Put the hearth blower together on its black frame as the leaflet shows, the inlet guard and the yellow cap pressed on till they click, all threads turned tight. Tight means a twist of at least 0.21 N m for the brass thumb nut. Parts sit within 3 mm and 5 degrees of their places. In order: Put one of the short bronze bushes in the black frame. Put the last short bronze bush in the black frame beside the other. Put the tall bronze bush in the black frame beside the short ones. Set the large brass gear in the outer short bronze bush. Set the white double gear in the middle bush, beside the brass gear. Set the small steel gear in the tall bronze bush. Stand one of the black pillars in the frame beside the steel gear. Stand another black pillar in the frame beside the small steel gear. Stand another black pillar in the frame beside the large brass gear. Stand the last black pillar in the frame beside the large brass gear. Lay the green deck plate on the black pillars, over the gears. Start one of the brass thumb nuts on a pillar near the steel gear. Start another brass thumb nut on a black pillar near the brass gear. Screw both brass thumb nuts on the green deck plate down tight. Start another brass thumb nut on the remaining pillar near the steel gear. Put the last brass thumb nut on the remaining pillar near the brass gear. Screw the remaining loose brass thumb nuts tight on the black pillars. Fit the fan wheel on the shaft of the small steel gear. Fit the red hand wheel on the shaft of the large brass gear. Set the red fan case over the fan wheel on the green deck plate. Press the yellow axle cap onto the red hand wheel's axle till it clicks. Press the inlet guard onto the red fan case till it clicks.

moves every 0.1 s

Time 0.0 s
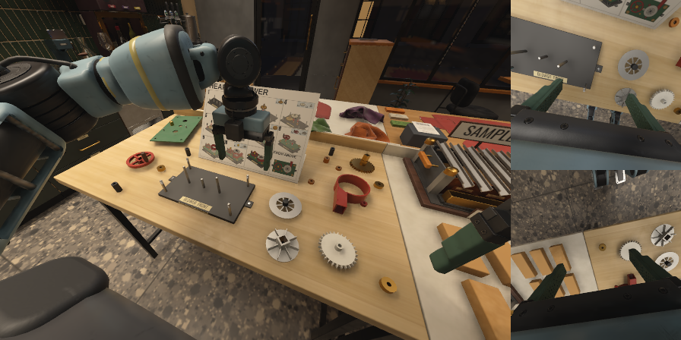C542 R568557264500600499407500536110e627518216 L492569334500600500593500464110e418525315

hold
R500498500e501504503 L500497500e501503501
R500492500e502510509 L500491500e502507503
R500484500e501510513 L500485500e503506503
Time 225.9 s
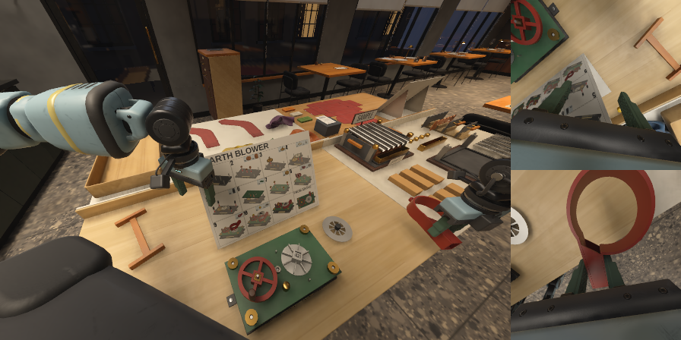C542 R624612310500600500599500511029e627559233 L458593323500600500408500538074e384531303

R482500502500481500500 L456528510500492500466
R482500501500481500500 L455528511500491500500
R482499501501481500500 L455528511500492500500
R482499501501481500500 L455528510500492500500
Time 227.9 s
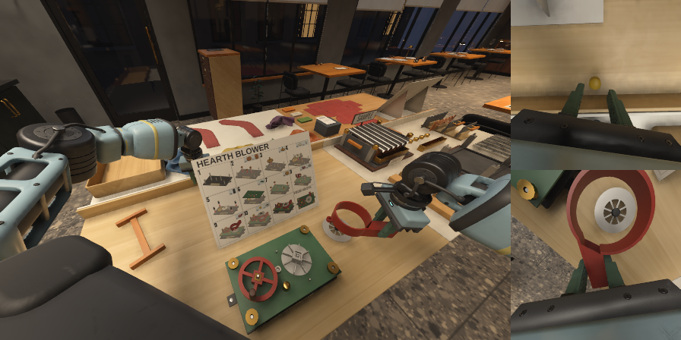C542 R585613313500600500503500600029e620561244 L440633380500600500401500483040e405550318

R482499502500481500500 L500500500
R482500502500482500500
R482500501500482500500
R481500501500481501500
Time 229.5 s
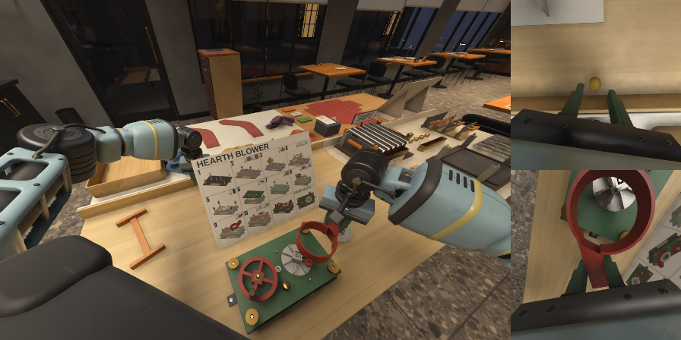C542 R554613315500600500410500545029e606561258 L440633380500600500401500483040e405550317

R481500501500481501500
R481500501500482501500
R481500501499481500500
R482499501500481500500
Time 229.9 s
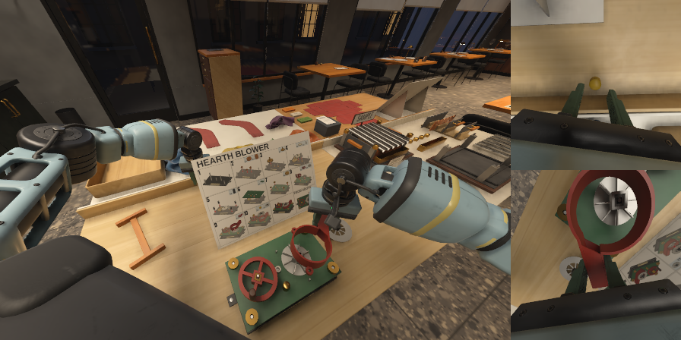C542 R545613316500600500402500518029e601560262 L440633380500600500401500483040e405550317

R481499501500481500500
R482499501500481500500
R482500501500481500500
R481500501500482500500
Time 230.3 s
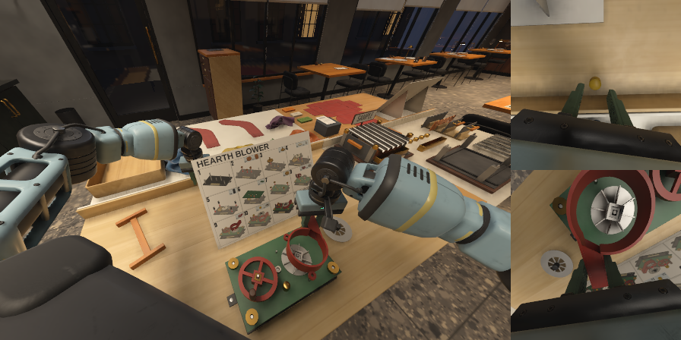C542 R538613316500600500401500489029e596560265 L440633380500600500401500483040e405550317

R481499502499482500500
R482499502499481500500
R484501501500484500500
R488503500500487500500
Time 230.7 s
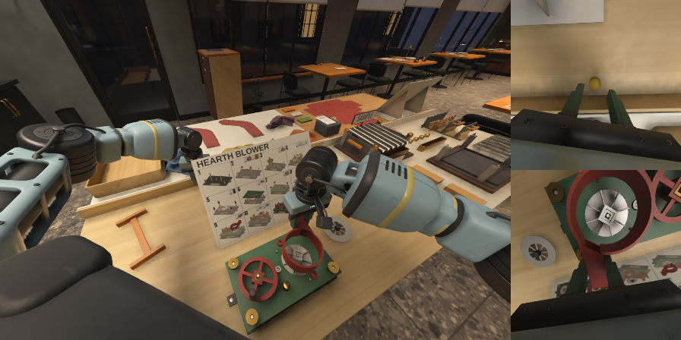C542 R531613317500600500406500465029e590559269 L440633380500600500401500483040e405550317

R493502500500492500500
hold
hold
hold
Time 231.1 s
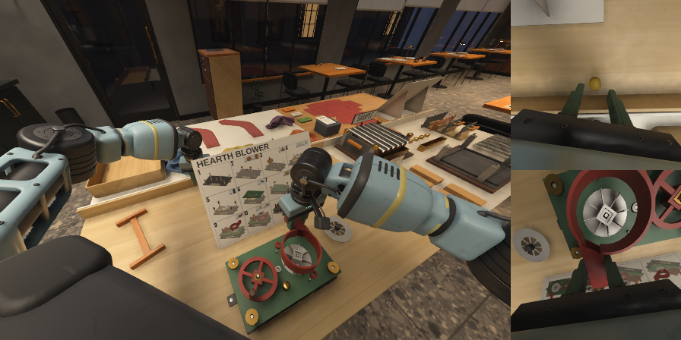C542 R528614317500600500410500457029e589559269 L440633380500600500401500483040e405550317

R500504500499501500500 L501506500e503500502
R499509501498501500500 L501512500e504503502
R499513501 L501516500e505507502
R500514501499500500500 L501516500
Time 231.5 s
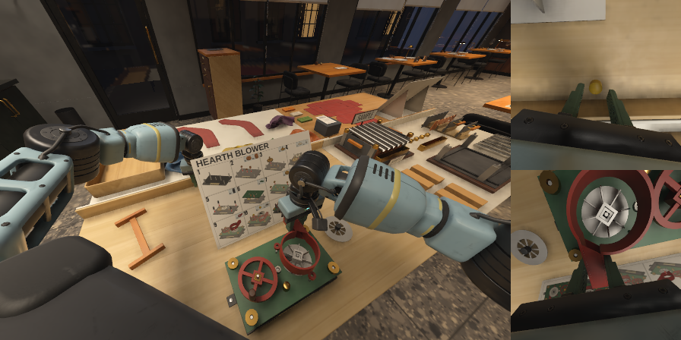C542 R528617317500600498409499457029e588561269 L440637379500600500401500483040e406550318

R500514499 L501515499
R500511499 L501511500500500500460
R500508500 L500505500
R500509500 L500502500
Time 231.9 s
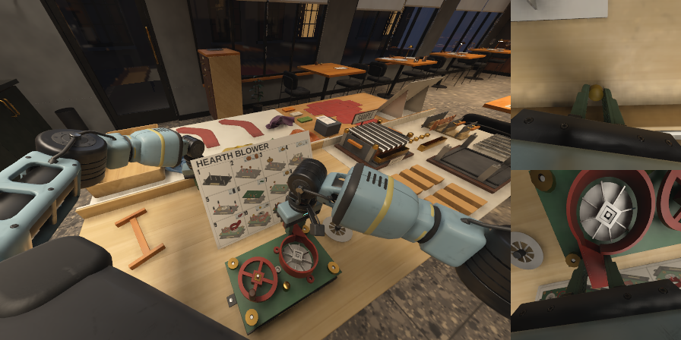C542 R528623317500600498410499457029e588564269 L441642379500600500401500483023e408553318

R500508500
R500506500
R500503500
hold
hold
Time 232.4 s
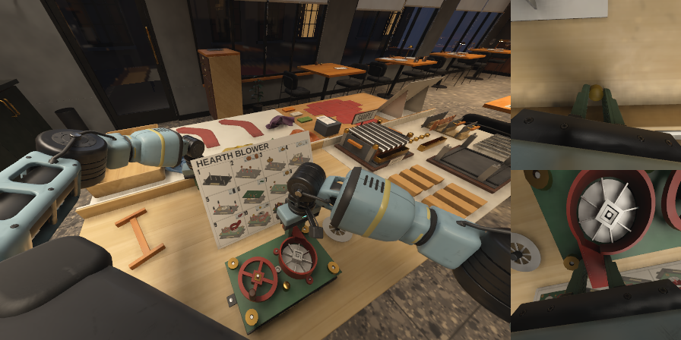C542 R528625317500600498410499457029e587565269 L441642379500600500401500483023e408553318

R500501500500500499510
R500501500500500499509
hold
hold
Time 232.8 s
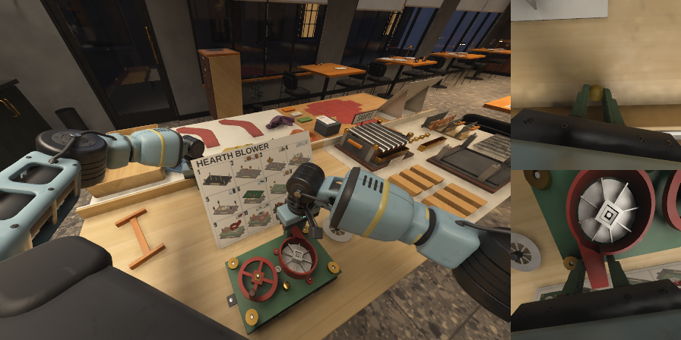C542 R528625317501600498410500457038e587565269 L441642379500600500401500483023e408553318

hold
hold
R500491500 L499491496
R501479500 L498483490
R505465501500502501500 L495479475
